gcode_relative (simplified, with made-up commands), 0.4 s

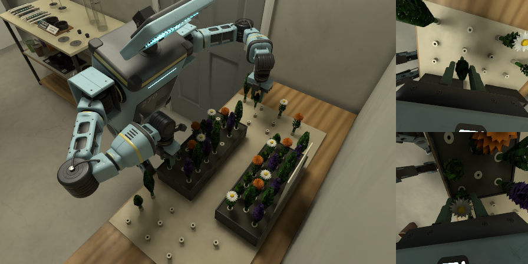R 340 -202 143, -1 0 -100, 100 1 -1, 42. L 443 338 145, 0 1 -100, 100 1 0, 33. Base. Camera 827 -622 1014, -41 52 -75, 79 61 -1

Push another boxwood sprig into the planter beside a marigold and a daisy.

T1 G91 G1 X0.1 Y0.0 Z7.2 A0.0 B-0.2 C0.0 S50.9
T2 G91 G1 X-38.4 Y-68.4 Z27.3 A0.0 B0.0 C0.0 S30.3
